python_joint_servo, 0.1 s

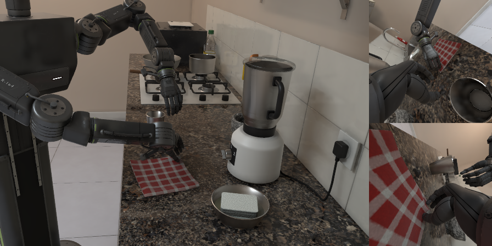R joints 60 -16 -83 41 113 -54 -115, 445 268 19, 21 48 -85, -78 61 15, 21, tips 12 23 104, 18 56 106, 3 56 105, -11 56 102, -23 58 92. L joints 51 112 -76 136 87 -26 -18, 335 361 130, 9 10 -99, -77 64 0, 30, tips 13 -18 104, 18 -60 105, 4 -61 105, -10 -61 102, -24 -63 92. Torso joints 824. Camera 1042 -517 569, -54 74 -40, 80 60 5
right.servo_j([1.054, -0.280, -1.457, 0.719, 1.979, -0.934, -2.008])
right.gripper.move(0.021)
right.move_thumb(0.012, 0.023, 0.104)
right.move_index(0.018, 0.056, 0.106)
right.move_middle(0.003, 0.056, 0.105)
right.move_ring(-0.011, 0.056, 0.102)
right.move_little(-0.023, 0.058, 0.092)
left.servo_j([0.890, 1.960, -1.325, 2.372, 1.516, -0.462, -0.315])
left.gripper.move(0.030)
left.move_thumb(0.013, -0.018, 0.104)
left.move_index(0.018, -0.060, 0.105)
left.move_middle(0.004, -0.061, 0.105)
left.move_ring(-0.010, -0.061, 0.102)
left.move_little(-0.024, -0.063, 0.092)
torso.move(0.824)

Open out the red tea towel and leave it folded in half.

right.gripper.move(0.011)
right.move_thumb(0.013, 0.027, 0.105)
right.move_index(0.018, 0.049, 0.106)
right.move_middle(0.004, 0.050, 0.105)
right.move_ring(-0.011, 0.050, 0.102)
right.move_little(-0.023, 0.052, 0.092)
left.move_little(-0.023, -0.063, 0.092)
